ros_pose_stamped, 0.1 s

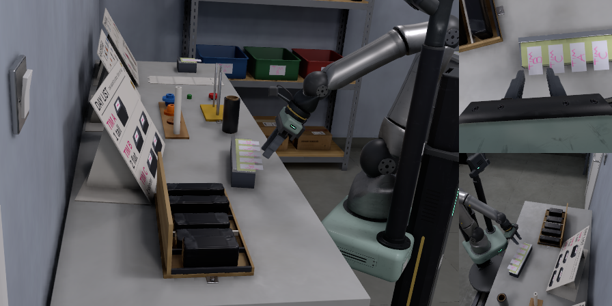R 302 209 903, 44 27 -86, 52 -86 0, 38. Base. Camera -316 1559 1472, 44 -82 -37, -86 -50 8
pose: {position: {x: 0.3015, y: 0.2090, z: 0.9026}, orientation: {x: -0.928, y: -0.258, z: -0.257, w: 0.073}}
gripper: {position: 0.0382}
base: {forward: 0.0000, left: 0.0000, turn_left: 0.000}

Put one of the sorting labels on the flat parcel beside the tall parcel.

pose: {position: {x: 0.3082, y: 0.2132, z: 0.8906}, orientation: {x: -0.929, y: -0.258, z: -0.256, w: 0.073}}
